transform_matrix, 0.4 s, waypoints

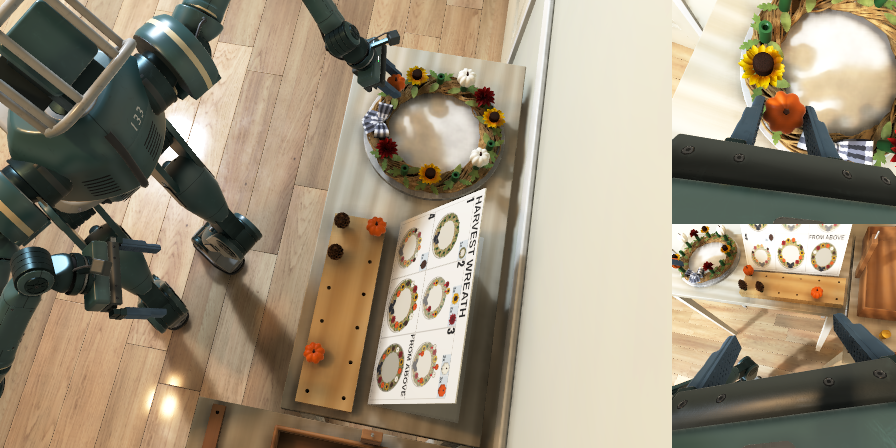R 356 -121 1126, 47 60 -65, 80 -59 3, 110. L 302 601 860, 47 38 -80, 64 -77 1, 45. Base. Camera 854 -151 2336, -26 25 -93, 73 69 -2
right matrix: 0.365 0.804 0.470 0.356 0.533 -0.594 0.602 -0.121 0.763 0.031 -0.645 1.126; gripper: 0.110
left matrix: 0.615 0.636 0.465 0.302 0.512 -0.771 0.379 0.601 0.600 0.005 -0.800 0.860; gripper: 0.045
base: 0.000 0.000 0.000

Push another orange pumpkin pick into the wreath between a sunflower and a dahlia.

right matrix: 0.365 0.804 0.470 0.357 0.534 -0.594 0.602 -0.120 0.763 0.031 -0.645 1.127
left matrix: 0.618 0.636 0.461 0.302 0.516 -0.771 0.373 0.602 0.593 0.008 -0.805 0.859; gripper: 0.056
